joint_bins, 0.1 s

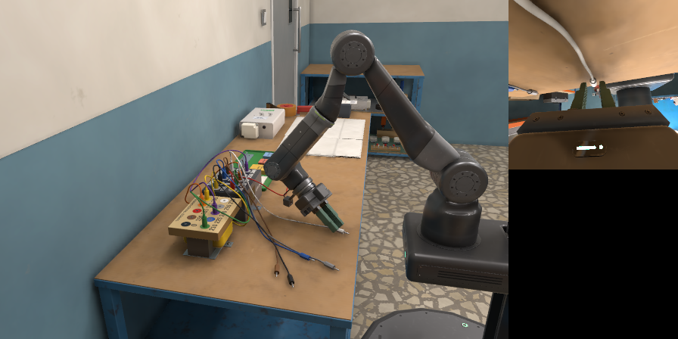R joints -8 49 92 22 85 18, 365 66 22, -72 28 -64, -36 -93 0, 23. Torso joints 322. Base. Camera 294 1139 628, 25 -89 -38, -96 -26 -3

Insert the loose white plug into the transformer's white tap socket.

128 129 128 128 127 128 54 128 128 128 128
